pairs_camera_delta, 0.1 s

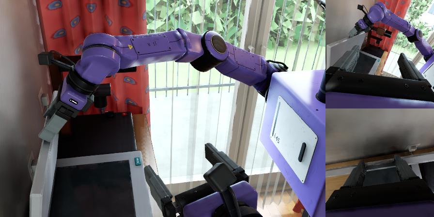R -259 37 761, -63 71 32, -16 -52 84, 70. L 30 87 512, -42 -42 81, 90 -29 32, 94. Camera 770, 1 -85 -53

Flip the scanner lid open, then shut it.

R: position x=+31 y=+5 z=+9 rotation rx=+0.5 ry=+1.7 rz=-1.8 grip=-10 | L: position x=-2 y=+1 z=+0 rotation rx=+0.0 ry=+0.0 rz=-0.1
